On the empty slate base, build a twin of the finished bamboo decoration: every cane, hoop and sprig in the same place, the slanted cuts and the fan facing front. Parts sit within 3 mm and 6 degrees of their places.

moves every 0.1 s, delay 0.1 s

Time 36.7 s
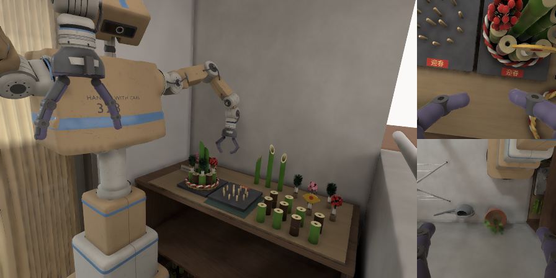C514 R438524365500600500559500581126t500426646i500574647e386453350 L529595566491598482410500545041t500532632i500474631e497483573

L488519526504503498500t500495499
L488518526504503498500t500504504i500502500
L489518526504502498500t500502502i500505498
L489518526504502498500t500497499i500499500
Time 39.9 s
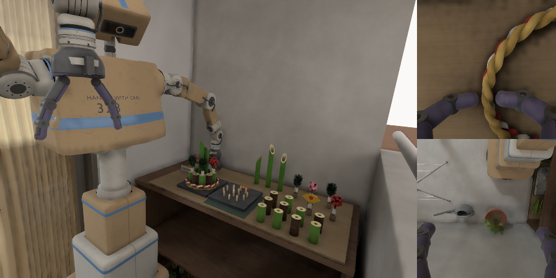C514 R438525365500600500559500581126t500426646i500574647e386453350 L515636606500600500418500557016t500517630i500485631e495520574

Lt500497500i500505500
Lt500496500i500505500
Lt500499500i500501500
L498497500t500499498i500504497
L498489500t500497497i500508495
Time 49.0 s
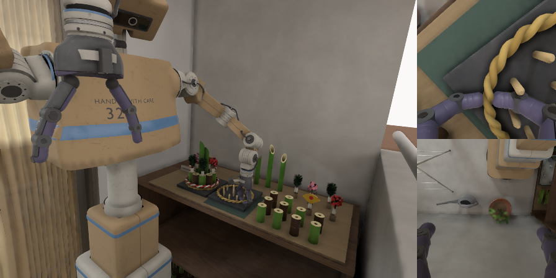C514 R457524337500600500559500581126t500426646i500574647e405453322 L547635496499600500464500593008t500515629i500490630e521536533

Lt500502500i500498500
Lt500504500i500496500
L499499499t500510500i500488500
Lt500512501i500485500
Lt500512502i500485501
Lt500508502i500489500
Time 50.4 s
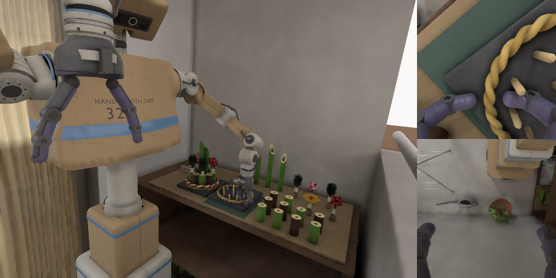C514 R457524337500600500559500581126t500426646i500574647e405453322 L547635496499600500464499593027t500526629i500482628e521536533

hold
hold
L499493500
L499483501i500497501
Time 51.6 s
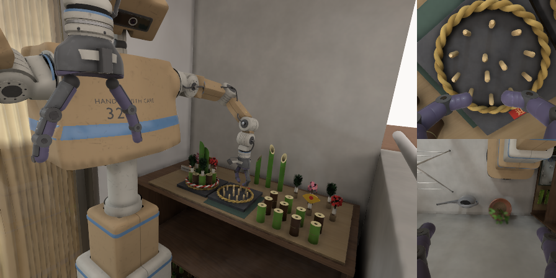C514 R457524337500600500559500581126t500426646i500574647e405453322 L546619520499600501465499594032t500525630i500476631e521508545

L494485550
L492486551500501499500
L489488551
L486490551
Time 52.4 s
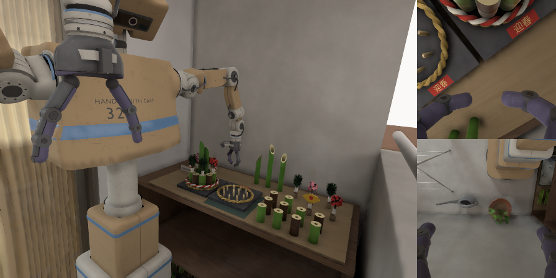C514 R457524337500600500559500581126t500426646i500574647e405453322 L539611564499600500466500594032t500525630i500476631e521489544

L468509541
L465514538500500499500
L464517532
L461521528
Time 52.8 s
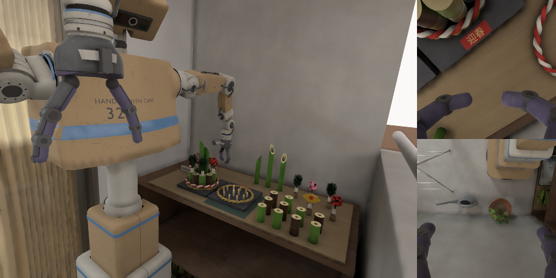C514 R457524337500600500559500581126t500426646i500574647e405453322 L527615583499600500467500594032t500525630i500476631e517499548

L461523524501501499500
L462523521
L466520518
L474515513500500499500
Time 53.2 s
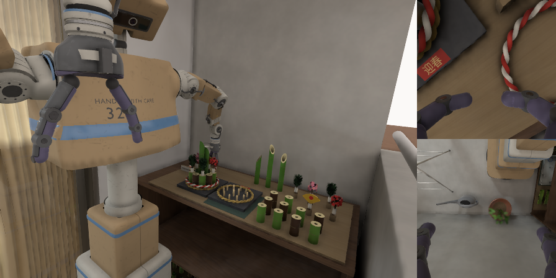C514 R457524337500600500559500581126t500426646i500574647e405453322 L511624594499600500468500595032t500525630i500476631e508517552

L484508508
hold
hold
L500499500
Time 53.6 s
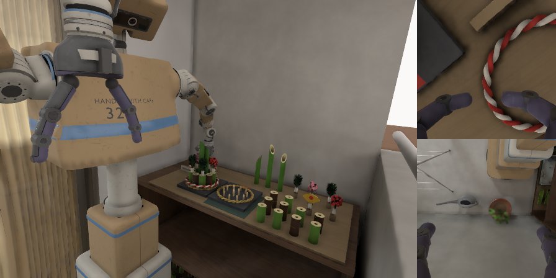C514 R457524337500600500559500581126t500426646i500574647e406453322 L504629598500600500468500595032t500525630i500476631e497526553

hold
hold
L499511499t500495500i500505500
L500522499
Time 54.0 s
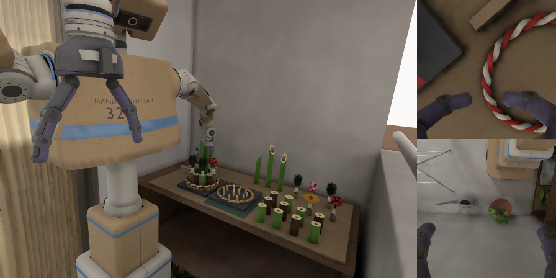C514 R457524337500600500559500581126t500426646i500574647e406453322 L504629598500600500468500595032t500525630i500476631e497526553

L499522500i500505500
L498516501t500498500i500505500
L499509500t500498500i500505500
Lt500497500i500505500
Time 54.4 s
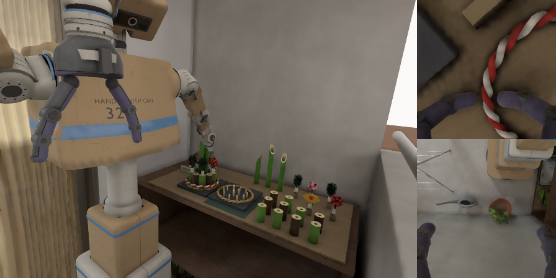C514 R457524337500600500559500581126t500426646i500574647e406453322 L504639598500600499468501595020t500520630i500483631e487540549

Lt500497500i500505500
Lt500496500i500505500
Lt500496500i500505500
Lt500496500i500505500
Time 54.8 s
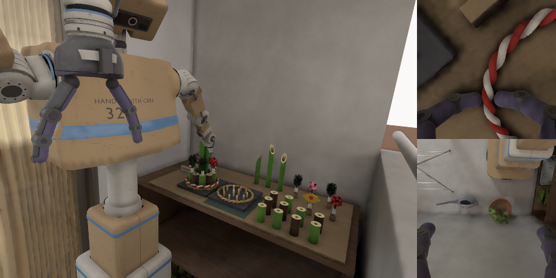C514 R457524337500600500559500581126t500426646i500574647e406453322 L504639598500600500468500595010t500515630i500488631e487540549

Lt500500499i500502498
L499498500t500498498i500506496
L499489499t500495496i500509494e511482509
L499476499e526463514
L498463499500499500500t500494497i500509496
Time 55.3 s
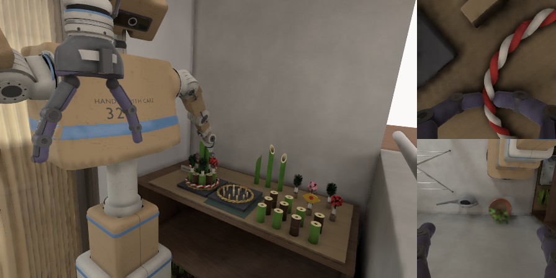C514 R457524337500600500559500581126t500426646i500574647e406453322 L504638598500600500468500595008t500515629i500490630e488537551

L499456496500497500500
L501453492499494500500
L503452488499490500500
L504455484499487500500
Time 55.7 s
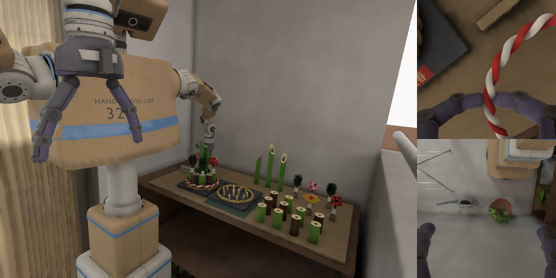C514 R457524337500600500559500581126t500426646i500574647e406453322 L505621597500600501464499593008t500515629i500491629e505516553

L506459482499485500500
L505468485499487500500
L503478489499491500500
L500488494499495501500
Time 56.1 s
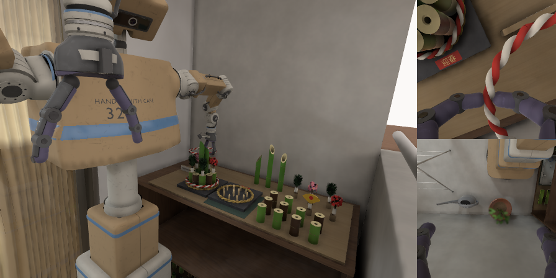C514 R457525337500600500559500581126t500426646i500574647e406453322 L507605591501600501446500584008t500515629i500491629e516500548

hold
L499498499
hold
hold
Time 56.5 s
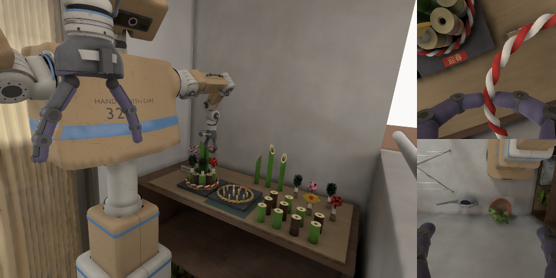C514 R457524337500600500559500581126t500426646i500574647e405453322 L507602589500600500442500582008t500515629i500491629e518498547

R498495499e501497500 L499495500e499496501
R498489500e501490501 L499488500e499489501
R498482500e501483501 L499481500e499482501
R498476500e501478502 L499476500e499477500
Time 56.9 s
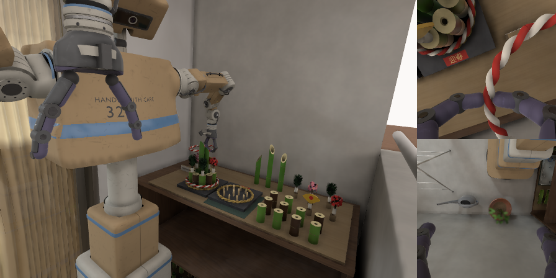C514 R457522337500600500559500581126t500426646i500574647e405451322 L507600589500600500442500582008t500515630i500491629e518496547

R499474500e501477503 L498473500e500475500
R499476500e501478502 L498475499e500478500
R498479499e501479500 L499479499e500480500
R498478499e501478500 L498478500e499479501
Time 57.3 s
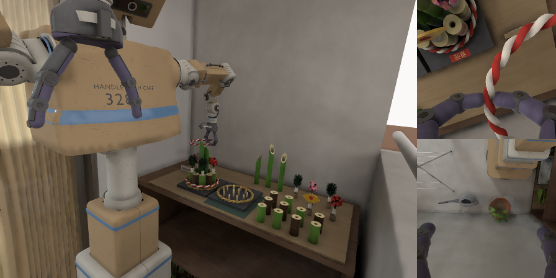C514 R457512337500600500559500581126t500426646i500574647e405442323 L507590589500600500442500582008t500515630i500491629e518485547

R498477500e501478501 L498476500e499478501
R498477500e501478501 L499476499e499477501
R498479500e501479500 L498479499e499479501
R498478499e501478501 L498477500e499478501
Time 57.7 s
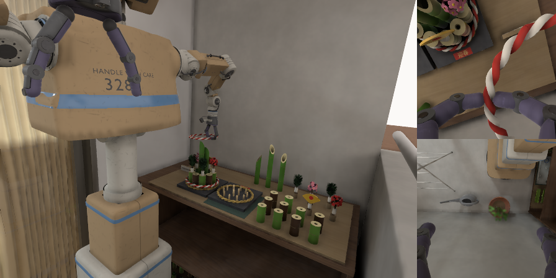C514 R457502337500600500559500581126t500426646i500574647e405430323 L507579589500600500442500582008t500515630i500491629e517473547

R498477499e501479501 L499477500e499478501
R498481500e502481500 L499480499e499480501
R498486500e502483498 L498485500e498484502
R498493500e502490498 L498492500t500493496i500507497e498491502
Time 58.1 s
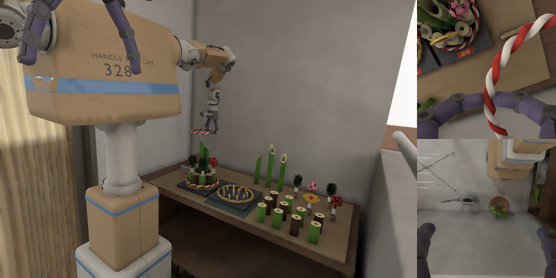C514 R457493337500600500559500581126t500426646i500574647e405421323 L507571589500600500442500582008t500515630i500491629e517465548

hold
hold
hold
hold
